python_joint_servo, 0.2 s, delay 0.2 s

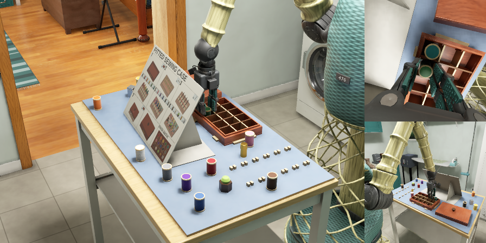R joints 149 5 -9 127 2 -22 87, 573 -313 76, 0 0 -100, -99 15 0, 34. Torso joints 605. Base. Camera 1631 1027 1032, -49 -70 -51, -81 59 -3
arm.servo_j([2.607, 0.082, -0.159, 2.221, 0.026, -0.382, 1.514])
arm.gripper.move(0.034)
torso.move(0.605)
base.move(0.000, 0.000, 0.000)

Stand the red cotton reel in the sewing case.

arm.servo_j([2.630, 0.016, -0.078, 2.202, 0.060, -0.428, 1.555])
